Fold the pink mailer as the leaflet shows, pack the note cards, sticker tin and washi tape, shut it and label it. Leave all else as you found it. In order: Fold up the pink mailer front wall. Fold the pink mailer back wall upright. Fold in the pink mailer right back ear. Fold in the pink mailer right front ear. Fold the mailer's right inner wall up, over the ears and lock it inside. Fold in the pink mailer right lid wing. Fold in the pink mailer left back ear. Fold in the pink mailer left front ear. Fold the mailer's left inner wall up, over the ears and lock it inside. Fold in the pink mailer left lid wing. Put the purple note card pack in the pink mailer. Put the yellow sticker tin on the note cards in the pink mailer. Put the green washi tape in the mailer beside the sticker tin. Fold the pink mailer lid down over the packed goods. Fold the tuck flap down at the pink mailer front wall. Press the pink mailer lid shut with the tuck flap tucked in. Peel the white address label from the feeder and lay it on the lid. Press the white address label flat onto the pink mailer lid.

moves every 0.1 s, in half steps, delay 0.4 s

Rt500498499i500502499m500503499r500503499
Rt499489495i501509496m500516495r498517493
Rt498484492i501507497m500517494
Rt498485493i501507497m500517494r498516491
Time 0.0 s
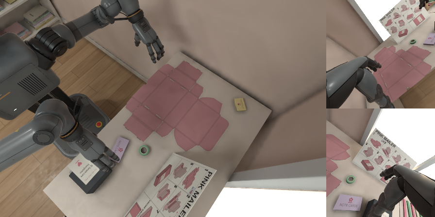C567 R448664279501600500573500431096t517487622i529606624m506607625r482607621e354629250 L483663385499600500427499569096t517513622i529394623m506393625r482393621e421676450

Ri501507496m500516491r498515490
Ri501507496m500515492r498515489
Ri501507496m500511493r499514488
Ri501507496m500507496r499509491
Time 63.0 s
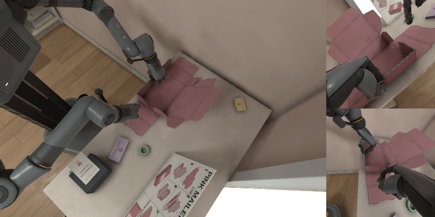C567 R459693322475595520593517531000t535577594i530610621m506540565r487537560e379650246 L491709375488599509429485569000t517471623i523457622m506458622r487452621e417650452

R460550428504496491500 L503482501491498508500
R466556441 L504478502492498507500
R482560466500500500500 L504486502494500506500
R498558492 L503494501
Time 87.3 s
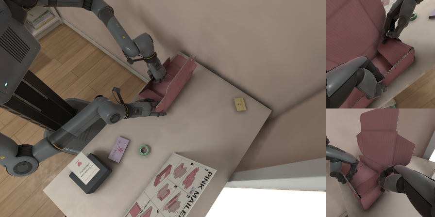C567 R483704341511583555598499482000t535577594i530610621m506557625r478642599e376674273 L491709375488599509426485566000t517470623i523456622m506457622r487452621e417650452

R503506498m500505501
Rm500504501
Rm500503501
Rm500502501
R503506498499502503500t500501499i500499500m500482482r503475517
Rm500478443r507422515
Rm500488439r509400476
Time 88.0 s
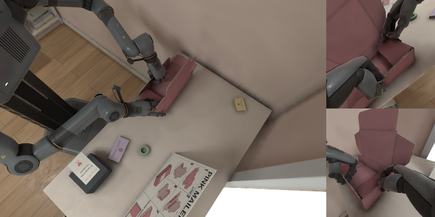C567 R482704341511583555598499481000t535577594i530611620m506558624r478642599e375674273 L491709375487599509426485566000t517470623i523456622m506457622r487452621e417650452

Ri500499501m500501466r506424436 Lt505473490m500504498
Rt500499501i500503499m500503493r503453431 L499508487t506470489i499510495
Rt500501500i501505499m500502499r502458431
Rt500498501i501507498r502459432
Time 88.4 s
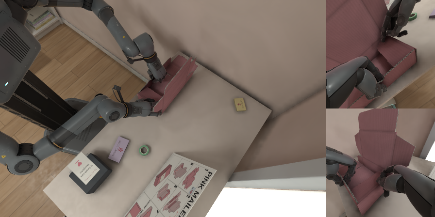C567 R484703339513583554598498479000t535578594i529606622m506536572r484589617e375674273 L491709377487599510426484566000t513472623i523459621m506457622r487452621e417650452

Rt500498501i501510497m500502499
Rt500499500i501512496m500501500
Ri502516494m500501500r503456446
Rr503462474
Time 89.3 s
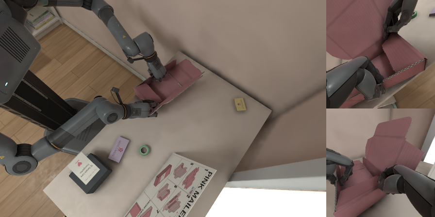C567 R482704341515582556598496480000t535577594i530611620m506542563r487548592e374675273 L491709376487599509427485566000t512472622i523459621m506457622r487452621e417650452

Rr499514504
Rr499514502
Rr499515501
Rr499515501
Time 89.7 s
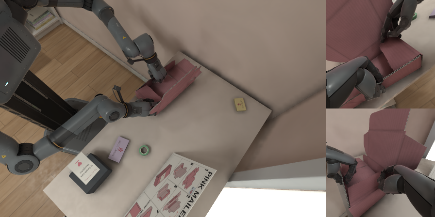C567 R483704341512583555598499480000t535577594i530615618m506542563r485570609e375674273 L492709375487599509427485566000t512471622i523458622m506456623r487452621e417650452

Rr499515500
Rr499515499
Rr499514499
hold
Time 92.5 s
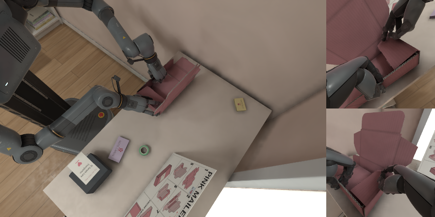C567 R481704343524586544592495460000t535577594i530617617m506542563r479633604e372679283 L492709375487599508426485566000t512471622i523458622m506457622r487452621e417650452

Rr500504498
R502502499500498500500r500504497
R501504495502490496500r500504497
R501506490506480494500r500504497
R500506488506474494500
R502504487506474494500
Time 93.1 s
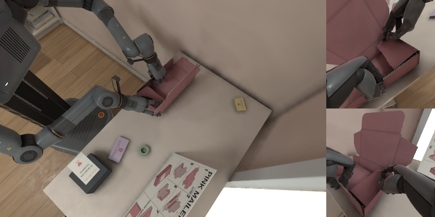C567 R481704343524586544592495460000t535577594i530617617m506542563r479638603e372679283 L492709375487599508426485566000t512471622i523458622m506457622r487452621e417650452

R501504490506474494500
R499506494506474494500
R497506495505474492500e509472453
R496504493505474492500
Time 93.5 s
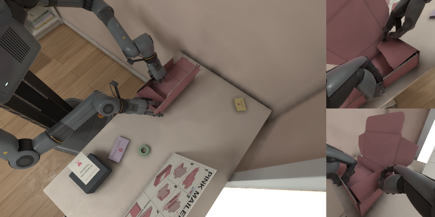C567 R481704341521584550596491475000t535577594i530616618m506542563r478643599e371677275 L492709375487599508426485566000t512471622i523458622m506457622r487452621e417650452

R496504493503474494500r500501498
R495504496503474494500r500503496
R494502501505472492500r500503495 Lt503473491i499515491m500504498
R492504502503474494500r500501497
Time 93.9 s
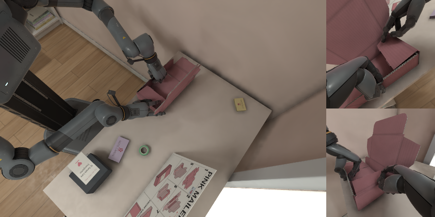C567 R480705340515581557599486494000t535577594i530617617m506542563r478643599e373671265 L492709375487599508426485566000t512471622i523458622m506457622r487452621e417650452

R494504501501484497500r500499501
Rr500497504
Rr501495507
R500500504r501495506
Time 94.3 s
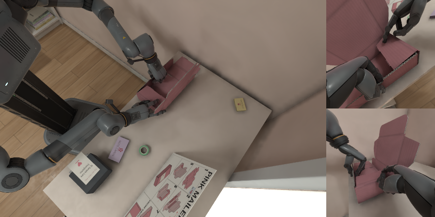C567 R479705339509578562597480512000t535577594i530618617m506542563r478644596e377663256 L492709375487599509426485566000t511472623i523458622m506457622r487452621e417650452

Rr501495506
hold
Rr500499502
Rr500501499
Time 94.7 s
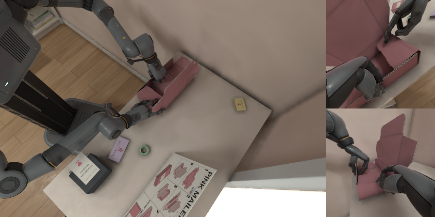C567 R478705338507577563597479515000t535577594i530617617m506542563r478642600e378661255 L492709375487599509426485566000t511472623i523458622m506457622r487452621e417650452

Rr500502497
Rr499505494
hold
Rr499505494
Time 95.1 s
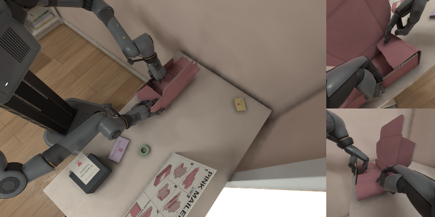C567 R478705338507577563597479515000t535577594i530616618m506542563r478641601e378661255 L492709375487599509426485566000t511472623i523458621m506457622r487452621e417650452

Rr499505493
Rr499504493
R503500505497502506500r499504493
R506498506494506517500r499504493
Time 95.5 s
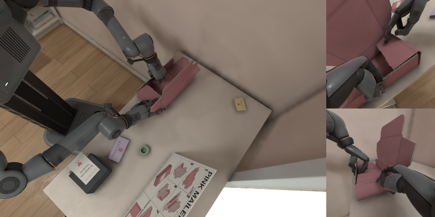C567 R478705338507577563597479516000t535577594i530617618m506542563r478645596e378661255 L491709375487599509426485566000t511472623i523459621m506457622r487452621e417650452

R505498509490510527500
R505498509488512528500r499504493
R504496507488512528500
R503496505488512528500r500502496
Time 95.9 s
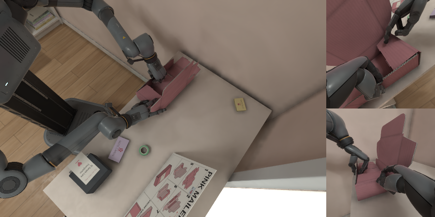C567 R478705339505578562597483514000t535577594i530617618m506542563r478648592e379661256 L491709375487599509426485566000t511472623i523459621m506457622r487452621e417650452

R504498507491516524500r500501498
R503498510490522518500r500500499
R504498511489526513500r500500501
R504498511491528512500r500499502
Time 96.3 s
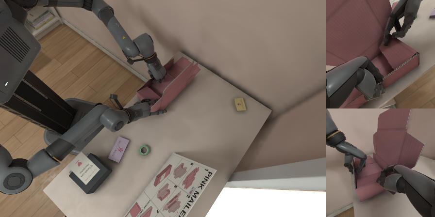C567 R479704340494582557600503506000t535577594i530616618m506542563r477650589e384660259 L491709375487599509426485566000t511472623i523459621m506457622r487452621e417650452

R504498511491530512500r500498502 Li499516491
R503498512490530511500r501495505
R500500516489528509500r501495506
R499500519489530509500e522502533
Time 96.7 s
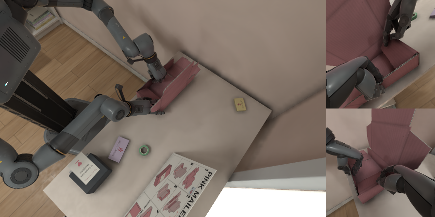C567 R479703343493585552598515488000t535577594i530615618m506542563r478648592e387662264 L491709375487599509426485566000t511472623i523459621m506457622r487452621e417650452

R495500519489526509500e521500532
R491500519490518506500
R484502521493508504500r500499501
R478502522496500505500
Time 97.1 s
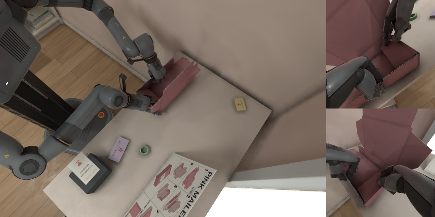C567 R479702346498588547592520466000t535577594i530616618m506542563r478643598e391663271 L491709375487599509426485566000t511472623i523459621m506457622r487452621e417650452

R481502516
R490504506499498503500
hold
R500504500
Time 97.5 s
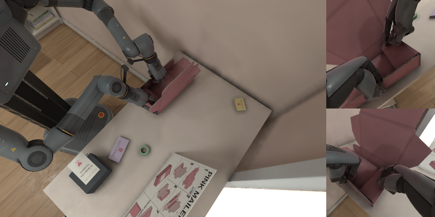C567 R477701350500591541587520455000t535577594i530618617m506542563r478642599e393664276 L491709375487599509426485566000t511472623i523459621m506457622r487452621e417650452

Rt500499501i499492504m500498502r500496504
Rt500501499i499491504r506442521
Rt500500501i499490505r509402495
Rt500501499i499492503r507413444
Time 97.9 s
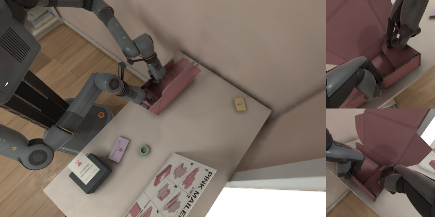C567 R475701352499591540587520456000t535577594i530618617m506542563r478642600e393664276 L491709375487599509426485566000t511472623i523459621m506457622r487452621e417650452

Rt500499501i499491503r503457440
Rt500501499i499491503r500495468
Rt500499501i499492503r500500494
Rt500498501
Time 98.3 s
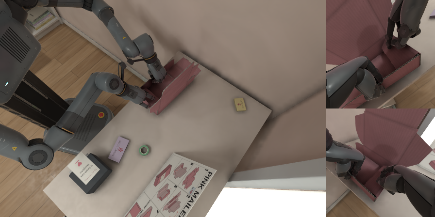C567 R475701352499592540587520456000t535578594i530614619m506540565r486558610e393664276 L491709375487599509426485566000t511472623i523459621m506457622r487452621e417650452

Rt500499501
hold
R501502497499490503500t500500499
R500500493497476506500t500500499
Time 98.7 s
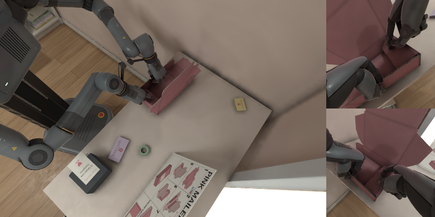C567 R475701352499591540587520456000t535578594i530610621m506540565r487538560e393664276 L491709375487599509426485566000t511472623i523459621m506457622r487452621e417650452

R500500488495468508500
R500498488493466509500
R500498488493466509500i500497501
R500498488493464509500
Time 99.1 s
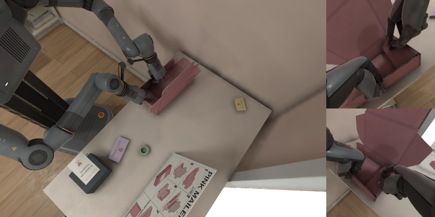C567 R475701351496592539589521460000t535577595i529608621m506540565r487537559e393662275 L491709375487599509426485566000t511472623i523459621m506457622r487452621e417650452

R500498488493464509500i500498501
R501498490493466509500
R501498490492466507500e522470494
R502496492492466507500i500497501
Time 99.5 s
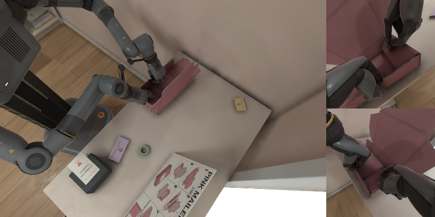C567 R474700348482593532596524484000t535577594i529608621m506540565r487537559e396658271 L491709375487599509426485566000t511472623i523459621m506457622r487452621e417650452

R502498492490466506500
R504498495489466504500i500497501
R507498496490466503500
R507498496489466502500
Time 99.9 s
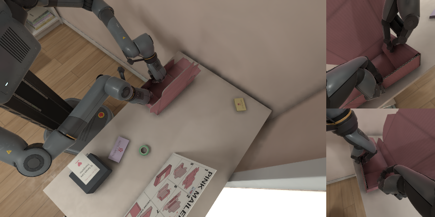C567 R474699346470593520596528508000t535577594i529610621m506540565r487537559e400652270 L491709375487599509426485566000t511472623i523459621m506457622r487452621e417650452

R507498496487466501500 Lt505473491i499516490m500503498
R506500499488466503500i500498500
R506500499489466502500
R507498496488466500500
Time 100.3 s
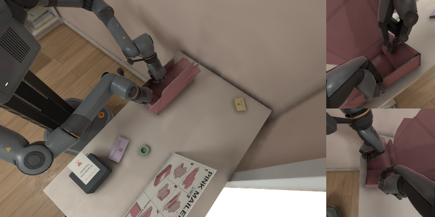C567 R475698344465594504590532530000t535577594i529609621m506540565r487537559e405647272 L491709375487599509426485566000t511472623i523459621m506457622r487452621e417650452

R507498496487466501500i500498501
R506498499488466503500
R504500500492474502500
R502502499i500498501
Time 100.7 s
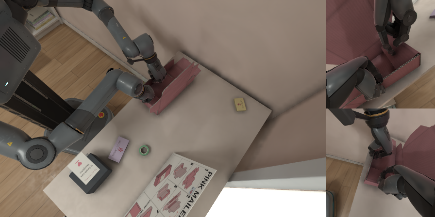C567 R476698343466593486579536549000t535577594i529609620m506540565r487537559e409642275 L491709375487599509426485566000t511472623i523459621m506457622r487452621e417650452

hold
hold
Ri500501500
Rt500498503i500500501m500500501
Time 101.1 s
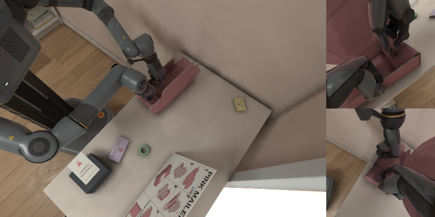C567 R477697342470591473567540562000t535577594i529609621m506540565r487537559e411640278 L491709375487599509426485566000t511472623i523459621m506457622r487452621e417650452

Rt498484516i500499501m500497512r500499506
Rt492450531i500497502m500514543r501501532
Rt486428526m500548556r499526556
Rt486436512i499495502m500559542r496562553
Rt489457498i500496501m500551516r495563529
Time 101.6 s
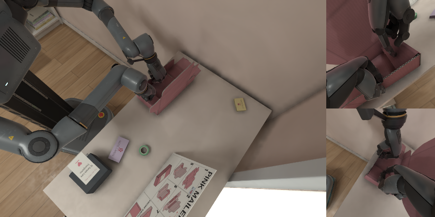C567 R477697342470591473567540562000t535576596i530611621m506540566r487537559e411640278 L491709375487599509426485566000t511472623i523459621m506457622r487452621e417650452

Rt494477495i500497501m500541505r496543504
Ri500498501m500537501r497535498 Lt504474491i499518489
R504526502500498504500m500537499r497535496 L502510499
Ri500498501m500540498r497537494
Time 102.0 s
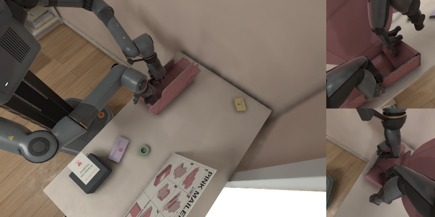C567 R477695342470592473568540562069t522504626i529608623m506571620r485570621e411639277 L491709375487599509426485566000t511471623i523458622m506457622r487452621e417650451

Rm500541496r496539492 L503510501
Ri500501500m500522494r499508497 L501508502
R501504497m500499500r501495502 L500508500
Rm500487504r501491503
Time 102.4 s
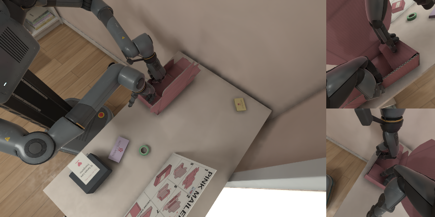C567 R477693342473592474569538562095t517488622i529606624m506592625r483593624e411639277 L491709375488599509426485566000t511471623i523458622m506456623r487452621e417650452

Rm500485505r501494502
Rm500490502
R501504497m500493501
Rm500493502
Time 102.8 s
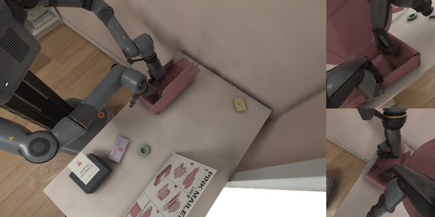C567 R477697342471592473567540563096t517487622i529606623m506621621r482612620e411640278 L491709375487599509426485566000t511472623i523459621m506457622r487452621e417650452

Rm500493502
Rm500493502
Rm500493501
Rm500493501
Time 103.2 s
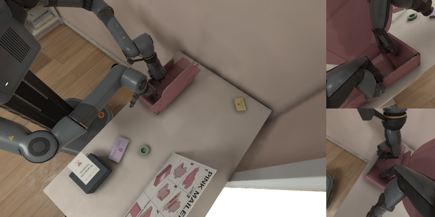C567 R477697342470592473567540563096t517487622i529605624m506611623r482607621e411640278 L491709375487599509426485566000t511472623i523459621m506457622r487452621e417650452

Rm500493501
hold
hold
hold
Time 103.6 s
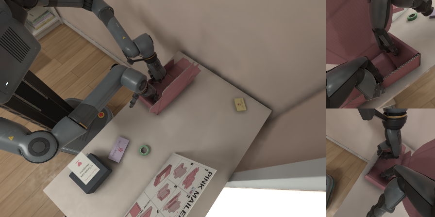C567 R477697342470592473567540563096t517487622i529605624m506608624r482607621e411640278 L491709375487599509426485566000t511471623i523459621m506457622r487452621e417650452

Rm500494501
hold
Rm500494501
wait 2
Rm500494502
hold
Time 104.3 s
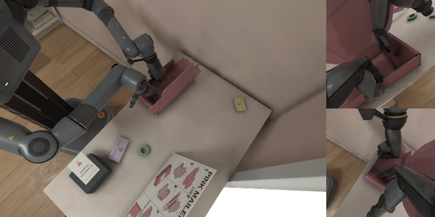C567 R477697342470592473567540563096t517487622i529605624m506607624r482607621e411640278 L491709375487599509426485566000t511471623i523459621m506457622r487452621e417650452

hold
Rm500494501
hold
hold
hold
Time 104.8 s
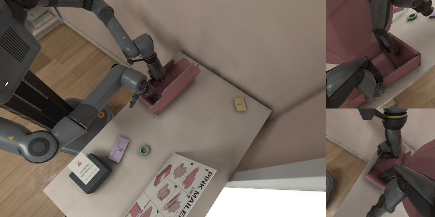C567 R477697342470592473567540563096t517487622i529605624m506607625r482607621e411640278 L491709375487599509426485566000t511471623i523459621m506457622r487452621e417650452

hold
Lt504474491i499518488
Rm500495500
hold
hold
Rm500496501
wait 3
R503504501501502497500t499510502i500496501m500494500r500496500
R504508502504502495500t499516502i499491501m500490500r501490500
R504510502508502493500t500517501i499490500m500488500r501487500
R503510501508502493500t500512500i499490499m500487500r501488500
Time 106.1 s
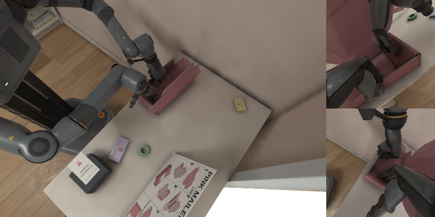C567 R477697342470592473567540563096t517487622i529605624m506606625r482607621e411640278 L491709375487599509426485566000t511472623i523459621m506457622r487452621e417650452

R503510501507502491500t500511500i499490500m500487501r501488500
R504510502507502491500i499487500m500487500r501488500 L499508503
R503512501506502494500t500505500i499489500m500488500r500495500
R503512501506502494500i500496500m500488500r500495500
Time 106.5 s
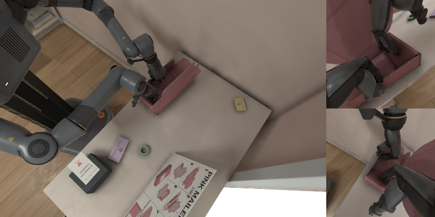C567 R478698343475594477569534564076t517504624i528595625m506599624r483595621e409642276 L491709375487599509426485566000t511472623i523459621m506457622r487452621e417650452

R503510501508502493500t500504500m500501500r500499500
R503510501508502493500t500506500i500499500m500502500r500499500
R504512502507502491500i500499500r500499500
R505512504507500491500t500506499i500497500m500498500r500499500
